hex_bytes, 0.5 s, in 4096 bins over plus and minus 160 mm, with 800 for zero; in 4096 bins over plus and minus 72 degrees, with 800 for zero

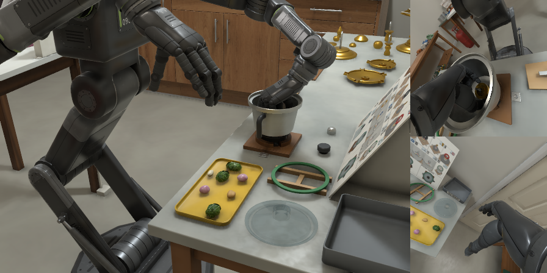R -42 265 693, 0 100 0, 90 0 -44, 96, tips 15 -12 123, 21 106 124, 4 106 125, -13 107 122, -28 104 102. L 173 520 1091, 1 100 -1, 99 0 11, 29, tips 12 -16 124, 18 -75 125, 7 -45 63, -10 -43 56, -22 -41 51. Base. Camera 584, -1 46 89, 100 3 0

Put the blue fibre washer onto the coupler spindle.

8057FE7FD8008008000008008008008008008008008008008008008008008008007F17EC7EB7EF7FF22CB1581F7FD8007ED7EB80080080786880281685580481F83B800800800
